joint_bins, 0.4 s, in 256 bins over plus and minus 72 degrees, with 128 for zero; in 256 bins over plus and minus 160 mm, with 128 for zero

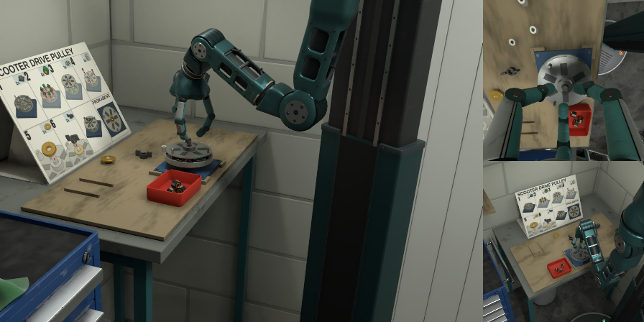R joints 69 3 118 -16 -84 -159, 178 -345 115, 0 0 -100, 7 100 0, 35, tips 0 -25 152, 23 13 152, -22 13 152. Torso joints 845. Base. Camera 1057 730 594, -66 -66 -37, -72 69 6

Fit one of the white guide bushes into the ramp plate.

142 139 114 135 133 118 43 128 131 127 123 125 127 132 126 127 128 128 128 128
